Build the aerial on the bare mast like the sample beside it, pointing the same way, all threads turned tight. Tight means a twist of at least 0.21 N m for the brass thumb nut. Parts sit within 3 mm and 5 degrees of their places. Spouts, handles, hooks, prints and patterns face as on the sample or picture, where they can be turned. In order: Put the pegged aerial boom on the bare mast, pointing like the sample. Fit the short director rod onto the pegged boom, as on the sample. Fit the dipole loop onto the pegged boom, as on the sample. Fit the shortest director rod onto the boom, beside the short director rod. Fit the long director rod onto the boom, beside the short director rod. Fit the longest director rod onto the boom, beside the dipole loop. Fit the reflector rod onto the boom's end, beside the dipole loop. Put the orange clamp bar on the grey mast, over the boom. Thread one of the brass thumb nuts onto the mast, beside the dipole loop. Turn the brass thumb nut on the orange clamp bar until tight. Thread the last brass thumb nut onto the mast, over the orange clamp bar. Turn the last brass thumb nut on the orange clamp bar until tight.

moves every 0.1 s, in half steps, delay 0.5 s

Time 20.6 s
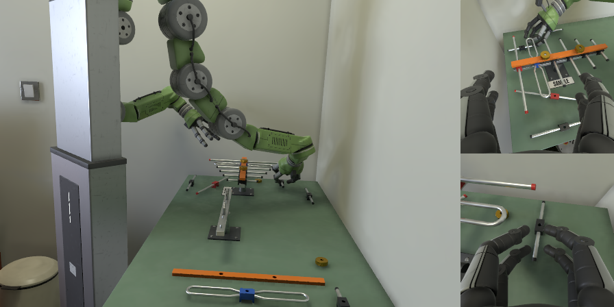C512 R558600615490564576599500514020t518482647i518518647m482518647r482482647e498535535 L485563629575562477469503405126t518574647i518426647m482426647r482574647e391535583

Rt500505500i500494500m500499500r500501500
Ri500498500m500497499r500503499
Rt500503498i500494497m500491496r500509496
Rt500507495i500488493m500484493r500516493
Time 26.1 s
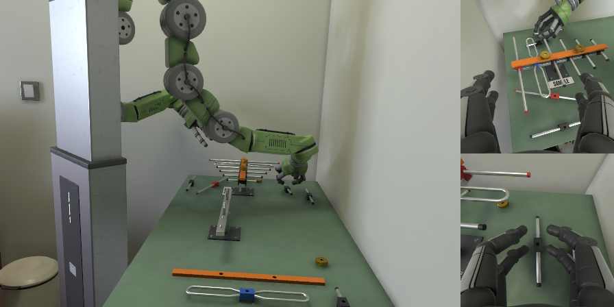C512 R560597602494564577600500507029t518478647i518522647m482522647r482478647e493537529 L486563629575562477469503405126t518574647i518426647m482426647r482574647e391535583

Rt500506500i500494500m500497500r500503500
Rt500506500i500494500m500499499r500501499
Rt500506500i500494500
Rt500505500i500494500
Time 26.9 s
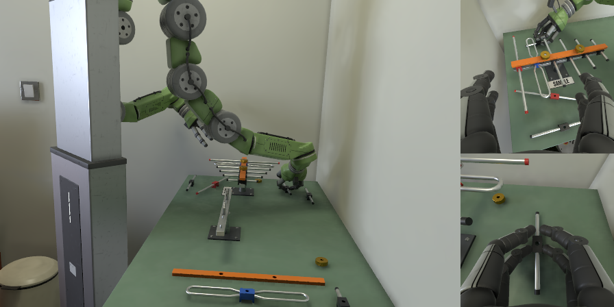C512 R560602603495564577600500507003t518492647i518510647m482516648r482484647e495537530 L485563629575562477469503405126t518574647i518426647m482426647r482574647e391535583

Ri500498499m500494498
R498492500t500501499
R498482500
R498466500e490504496
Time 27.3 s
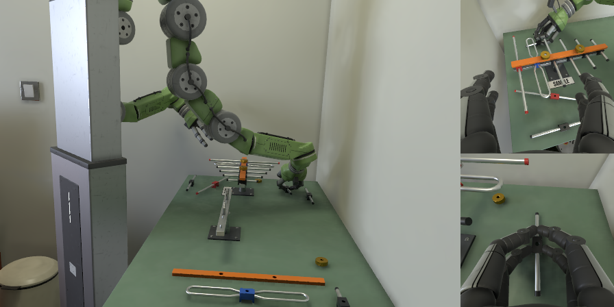C512 R560602603495564577600500507000t518495646i518506646m482514647r482485646e495537530 L486563629575562477469503405126t518574647i518426647m482426647r482574647e391535583

R498452498e489504496
R498434500
R498418500
R498408500
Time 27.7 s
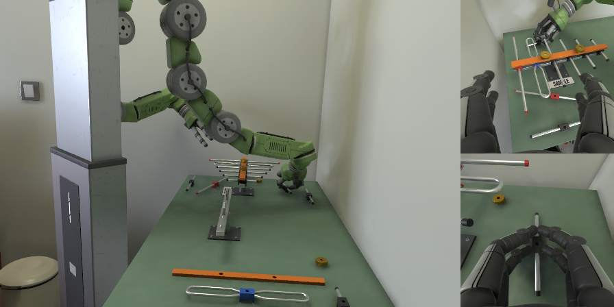C512 R560601603495564577600500507000t518494646i518507646m482514647r482484646e495537530 L486563629575562477469503405126t518574647i518426647m482426647r482574647e391535583

R498408500
R498418500
R498432500
R500452500
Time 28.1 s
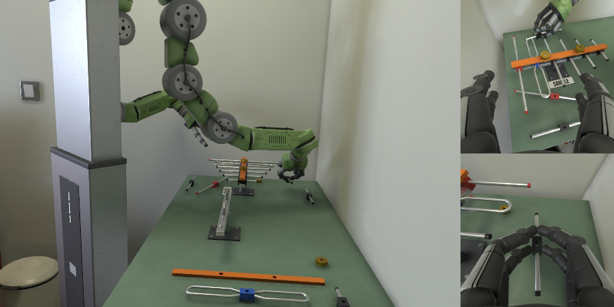C512 R560589603495564577600500507000t518494646i518507646m482514647r482484646e492537529 L486563629575562477469503405126t518574647i518426647m482426647r482574647e391535583

R500470500t500503500i500497499
R498486500
Rt500503499
R498498500
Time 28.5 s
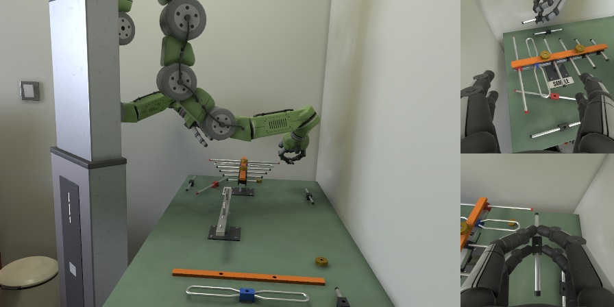C512 R560571603495564576600500507000t518494646i518507646m482514647r482484646e491535529 L485563629575562477469503405126t518574647i518426647m482426647r482574647e391535583

hold
hold
hold
hold
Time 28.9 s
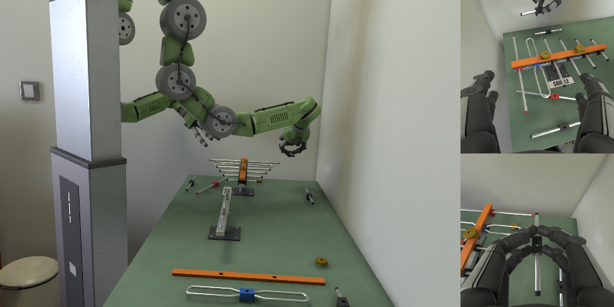C512 R560566603495564577600500507000t518494646i518507646m482514647r482484646e491533529 L486563629575562477469503405126t518574647i518426647m482426647r482574647e391535583

Re500498500 Le502512502
Rt500502499
hold
hold
Rt500502499
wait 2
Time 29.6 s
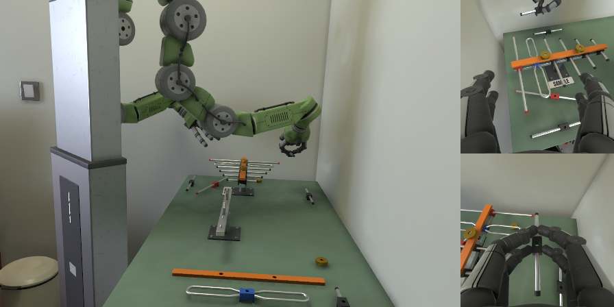C512 R560565603495564577600500507000t518494646i518507646m482514647r482484646e491533529 L486563629575562477469503405126t518574647i518426647m482426647r482574647e391536584

B500500499
B498500494
B496501487
B494501478
B493502470
B491502462
R498498498 B489502454
B487503447
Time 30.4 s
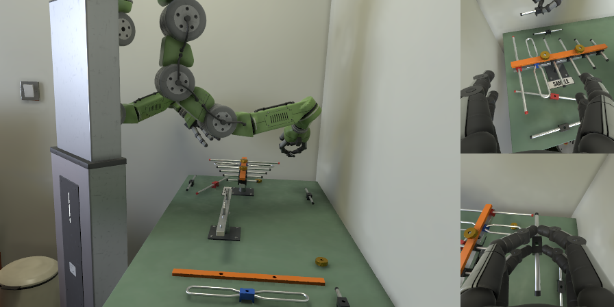C512 R561566602495564577600500506000t518494646i518507646m482514647r482484646e491533528 L486563628575562477468502405126t518574647i518426647m482426647r482574647e391537584

B485504441
B484504436
B483504430
B482505426
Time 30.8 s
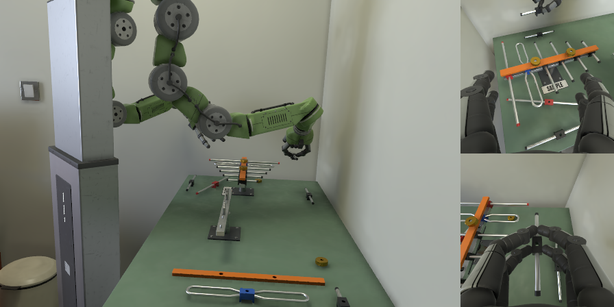C512 R563565588502564577600500498000t518494646i518507646m482514647r482484646e487533520 L490563620572562471460503408126t518574647i518426647m482426647r482574647e392537584

B481505422
B480505419
B479505418
B479505417
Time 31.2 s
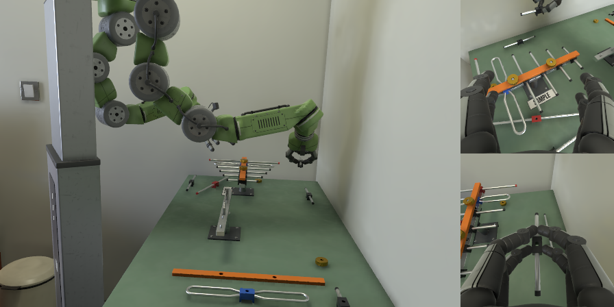C512 R563566558515564575598500480000t518494646i518507646m482514647r482484646e477533505 L498563603566563458445502417126t518574647i518426647m482426647r482574647e394537584

B480505417
B480506417
B480506420
B481505423
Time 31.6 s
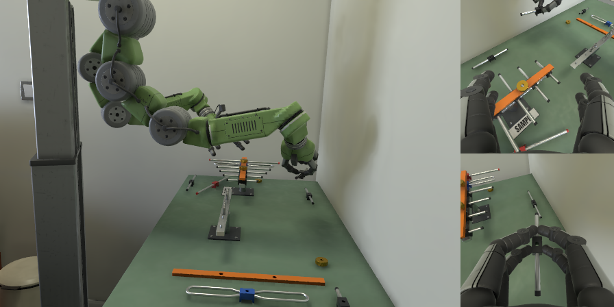C512 R556565520532564570591500458000t518494646i518507646m482514647r482484646e460533488 L502563578555563444427503432126t518574647i518426647m482426647r482574647e398537584

B482504426
B483504430
B484504435
B485504440
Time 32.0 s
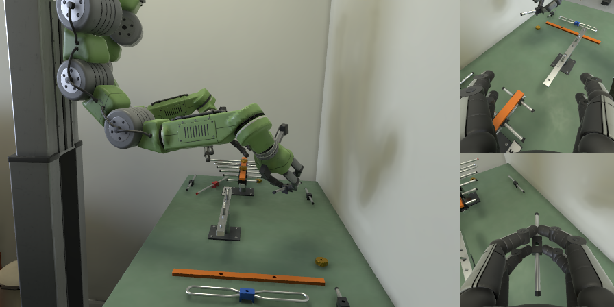C512 R538565481548564560578500437000t518494646i518507646m482514647r482484646e437533475 L501563551539563432412503452126t518574647i518426647m482426647r482574647e401537583

B487503447
B489503455
B491502462
B492502470
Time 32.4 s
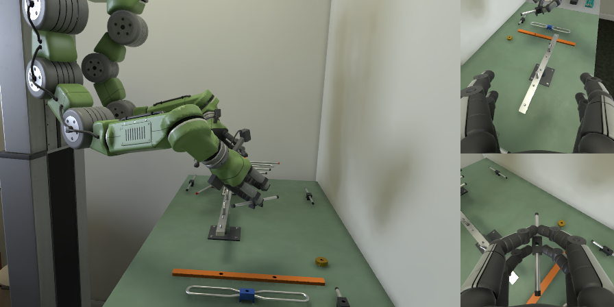C512 R514565452561564547562500421000t518494646i518507646m482514647r482484646e415533468 L494563528523563425404503473126t518574647i518426647m482426647r482574647e404537582

B494501478
B497501486
hold
hold
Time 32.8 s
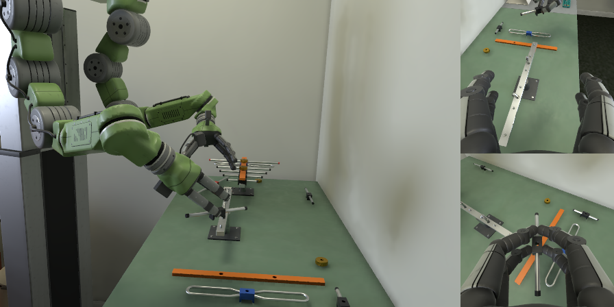C512 R491565433568564536547500412000t518494646i518507646m482514647r482484646e395533466 L485563512509563423401503490126t518574647i518426647m482426647r482574647e406537580

hold
hold
hold
hold
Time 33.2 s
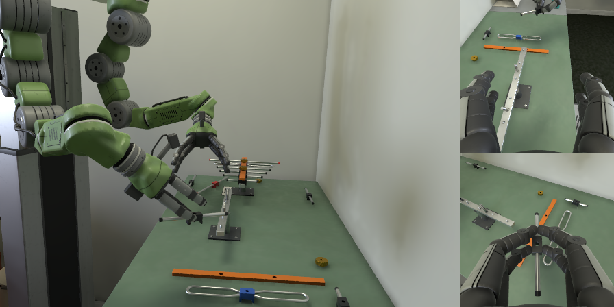C512 R483565427570564532541500409000t518494646i518507646m482514647r482484646e390533466 L481563507505562422400503496126t518574647i518426647m482426647r482574647e406537580

R496498513e494494509 Le500490500
R495502530
R493506554
R489512577500502500500
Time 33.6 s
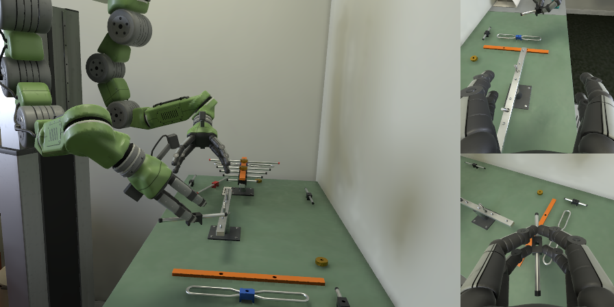C512 R484566428570564532541500409000t518494646i518507646m482514647r482484646e390533466 L482563507505562422400502496126t518574647i518426647m482426647r482574647e406537580

R486514593500508500500
R486516597500518500500
R486518593500528500500
R488516583500534498500
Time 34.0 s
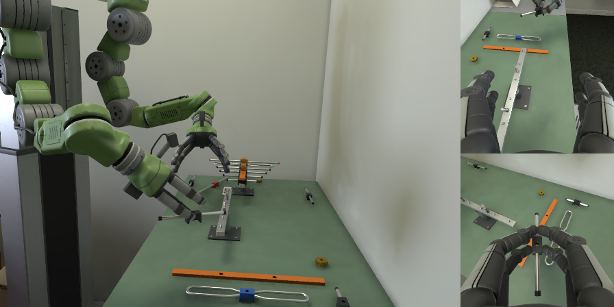C512 R483566432570564532541500409000t518494646i518507646m482514647r482484646e387533471 L481563507505563422400503496126t518574647i518426647m482426647r482574647e406535580

R489516577500536498500
R487514575500536498500
R488510571500534498500
R491508567500528498500
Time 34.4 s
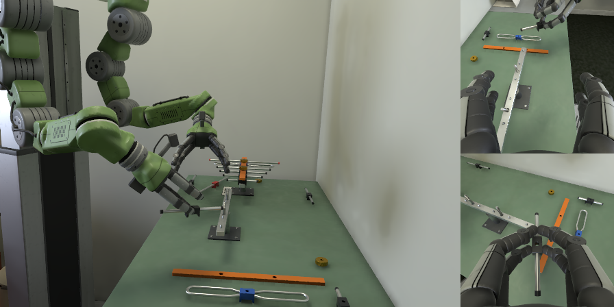C512 R481569451572565524532500405000t518494646i518507646m482514647r482484646e374536486 L481563507505562422400503496126t518574647i518426647m482426647r482574647e406535580

R493504552500516498500
R494500534500508500500
R497500516
hold
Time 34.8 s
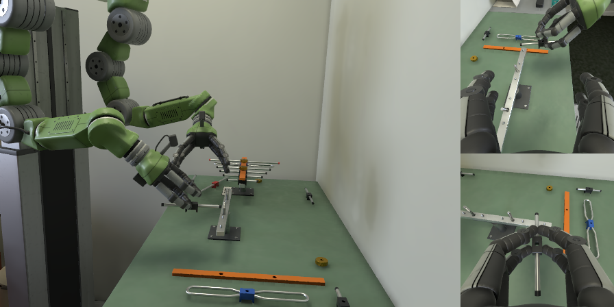C512 R479573465576565507509500400000t518494646i518507646m482514647r482484646e361535493 L481563507505562422400503496126t518574647i518426647m482426647r482574647e406535580

hold
R498500500
hold
R504500501
